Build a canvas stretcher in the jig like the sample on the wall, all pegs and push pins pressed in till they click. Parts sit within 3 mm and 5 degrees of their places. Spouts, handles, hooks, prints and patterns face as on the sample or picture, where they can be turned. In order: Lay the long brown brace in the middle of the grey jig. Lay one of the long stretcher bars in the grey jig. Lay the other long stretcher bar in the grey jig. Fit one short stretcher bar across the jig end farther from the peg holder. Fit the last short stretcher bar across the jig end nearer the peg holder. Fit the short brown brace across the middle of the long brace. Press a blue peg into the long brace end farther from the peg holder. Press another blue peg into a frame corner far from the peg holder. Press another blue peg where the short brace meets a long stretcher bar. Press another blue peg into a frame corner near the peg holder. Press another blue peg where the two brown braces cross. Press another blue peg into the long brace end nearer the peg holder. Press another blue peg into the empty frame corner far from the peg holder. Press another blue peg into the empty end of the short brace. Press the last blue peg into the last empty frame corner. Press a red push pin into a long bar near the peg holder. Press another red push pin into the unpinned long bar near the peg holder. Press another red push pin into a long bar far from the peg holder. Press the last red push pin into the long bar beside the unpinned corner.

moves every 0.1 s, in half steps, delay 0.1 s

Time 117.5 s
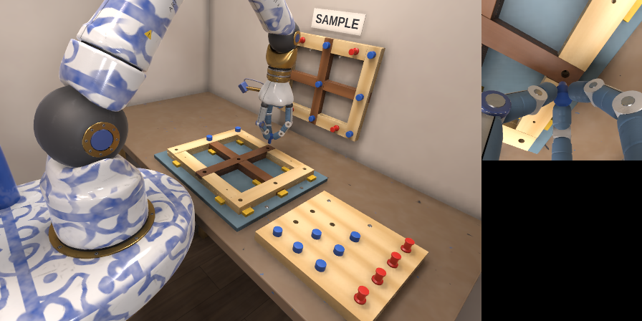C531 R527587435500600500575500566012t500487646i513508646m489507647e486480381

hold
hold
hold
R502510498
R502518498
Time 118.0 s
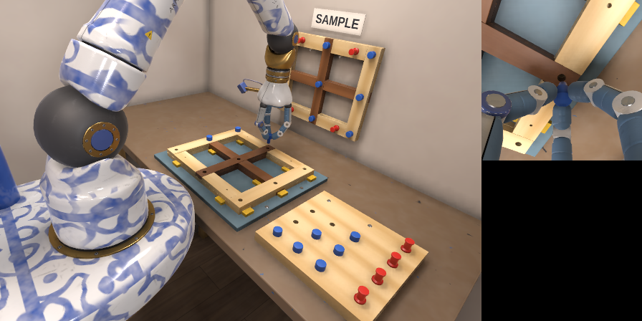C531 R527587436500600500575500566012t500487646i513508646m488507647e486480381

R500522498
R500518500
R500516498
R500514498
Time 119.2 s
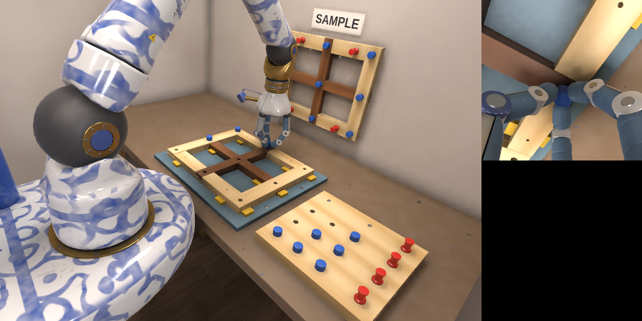C531 R527594435500600500575500566010t500488645i512508645m489506646e488482383

R500528500
R500526500
hold
hold
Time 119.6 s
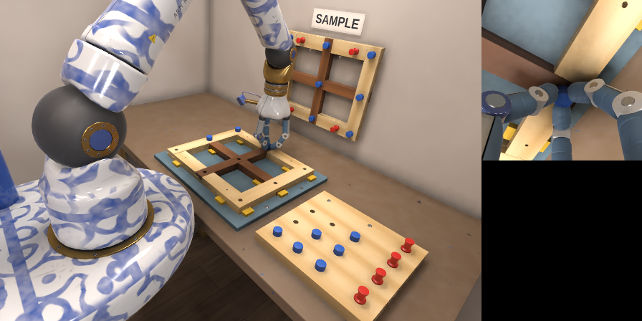C531 R527595435500600501575499566010t500488645i512508645m489506645e488483384

R500512500498500500500t500516491i480488487m521488486
R500506500t500500501i499500500m501500500
R500502500t500499500i501500500m499500500
R502498500t500499500i501500500m499501500
R502498500t500498499i501500499m499500499
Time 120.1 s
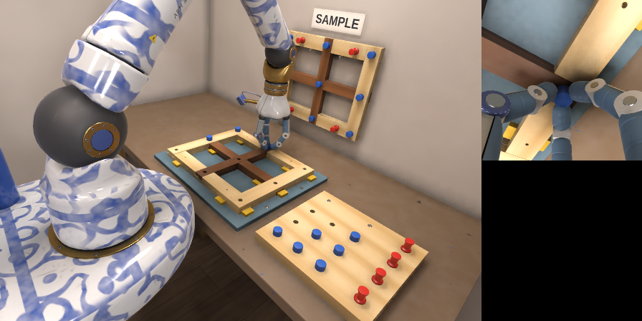C531 R527595435500600500575500566013t500486646i514509646m488507646e488483384

R500496500t500498499i501501499m499501499
Rt500491500i508505500m491505500
Rt500490501i509505501m491505501
Ri506503501
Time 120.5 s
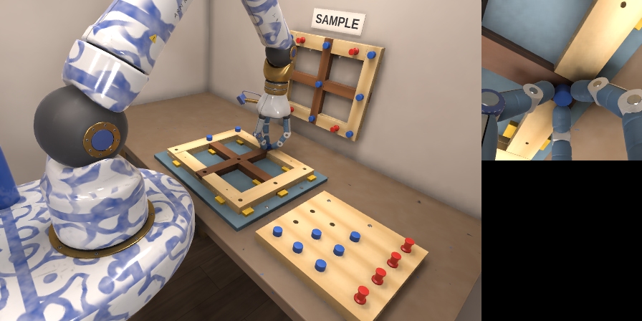C531 R527595435500600500575500566021t500482645i517510645m485509645e488483384

Ri502501501
R501494496
R509474482
R515456464
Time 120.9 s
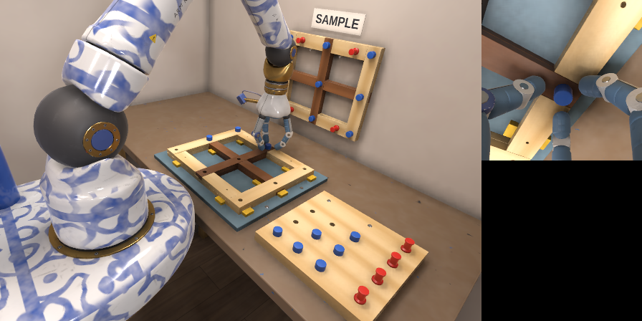C531 R527594435500600500575500566035t500474646i523513646m478512646e488483384

R527466435
R539486412
R543498401
R544498399
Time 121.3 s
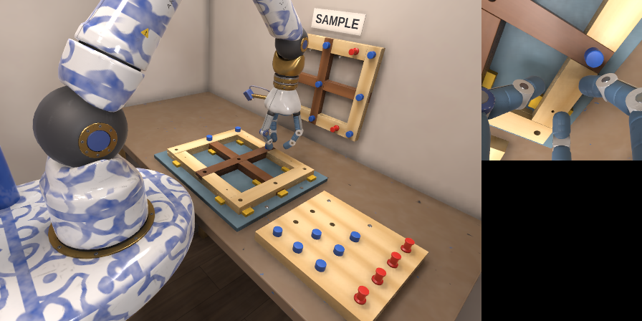C531 R533588423500600500575500566035t500474646i523513646m478513646e487477376

R542500397
R544500397
R544500399
R543500399
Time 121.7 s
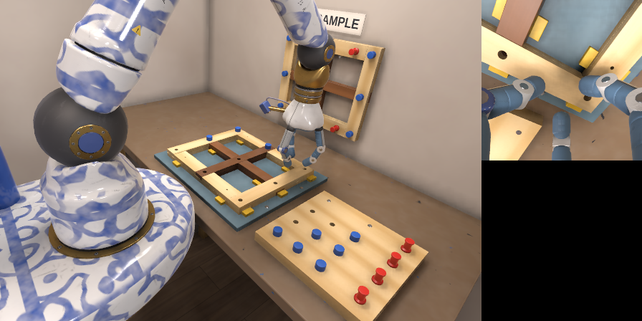C531 R542588402500600500575500566035t500474646i523513646m478513646e489475366

R543500399
R543500399500500500500
R543500401
R544500399
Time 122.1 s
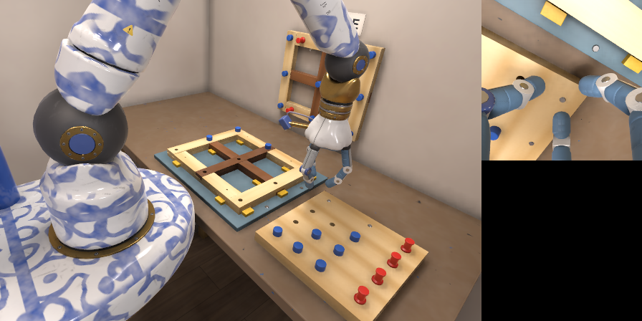C531 R551588381500600500575500566035t500474646i523513646m478513646e492474358

R544502399
R541504404
R533514424
R524522446
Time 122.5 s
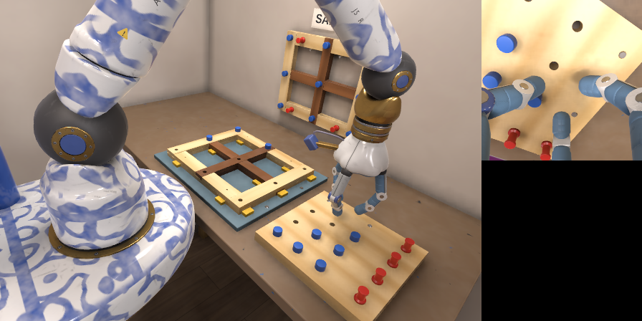C531 R560589360500600500575500566035t500474646i523513646m478513646e497475350

R513516473
R502506491
hold
hold
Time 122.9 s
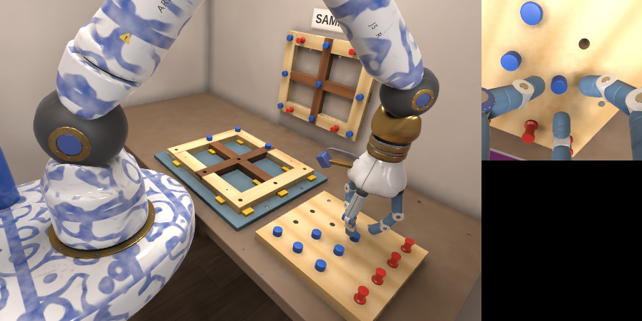C531 R563592352500600500575500566035t500474646i523513646m478513646e500477347

R500522498t500502500i498499500m502499500
R499540496t500505500i496498500m504498500
R499534496i496497500
Rt500505500i496497500m504498500
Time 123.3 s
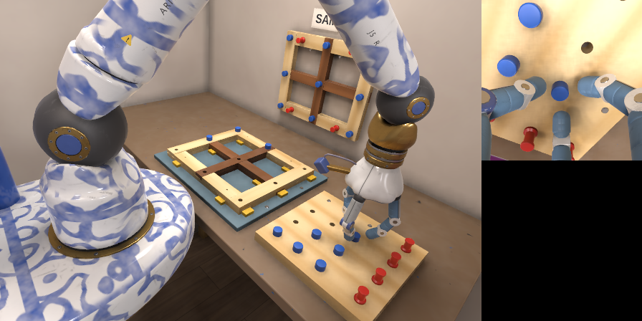C531 R563596352500600500575500566032t500476646i521512647m479512646e502479347

Rt500505500i496497500m504498500
Rt500505500i496498500m504498500
Rt500505500i496498500m504498500
Rt500505500i496498500m504498500
